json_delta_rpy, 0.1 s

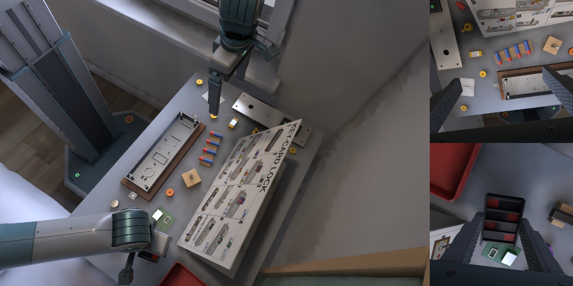R 547 -263 53, 1 0 -100, -97 -25 -1, 57. L 529 143 297, 0 0 -100, 0 -100 0, 128. Base. Camera 704 -260 852, -20 41 -89, 85 52 5

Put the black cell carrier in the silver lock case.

{"right": {"position": {"x": -11.1, "y": 24.8, "z": 7.3}, "rotation": {"roll": 0.0, "pitch": 0.1, "yaw": 5.3}, "grip": 0.37}}
